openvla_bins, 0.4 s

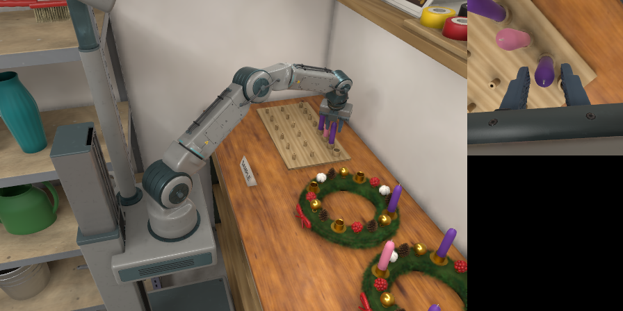R 390 -110 1435, 13 62 77, 90 26 -36, 36. Base. Camera 909, -2 -79 -61

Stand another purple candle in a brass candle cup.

129 134 135 128 128 128 84 128 128 128
